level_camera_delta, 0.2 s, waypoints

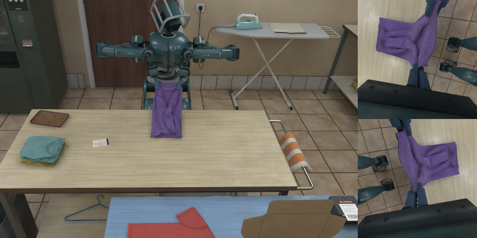R -99 1009 1702, 22 95 -20, 4 -21 -98, 4. L 33 1010 1705, -20 96 -21, -3 21 98, 3. Base. Camera 2050, 2 59 81, 100 -3 0

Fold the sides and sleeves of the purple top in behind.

R499501517501500500496 L499501517501500500497 B515500499
